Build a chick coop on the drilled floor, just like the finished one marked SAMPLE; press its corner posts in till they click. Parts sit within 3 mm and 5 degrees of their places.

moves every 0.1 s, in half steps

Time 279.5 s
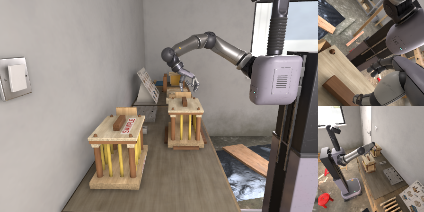C516 R538552506501600502600499493050t513508604i520570605m505570606r492534553e570491548

R607468520
R594478516
R571484513
R540492505
hold
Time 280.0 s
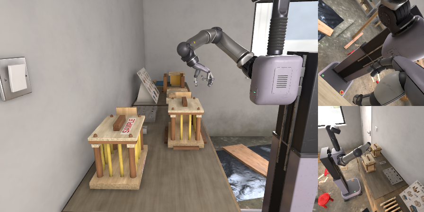C516 R555547510501600502600499493050t512508604i520570605m506570606r492534555e581486558

hold
hold
hold
hold
hold
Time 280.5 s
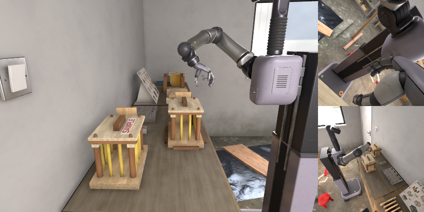C516 R556547510502600502600498493050t512508604i520570605m506570606r492534555e581486558

R501498498
hold
hold
hold
hold
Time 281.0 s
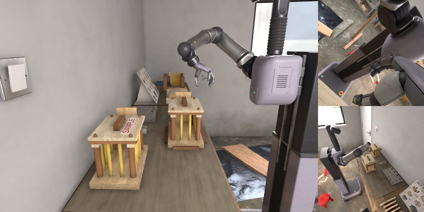C516 R556547510502600502600498493050t512508604i520570605m506570606r492534555e581486559

done
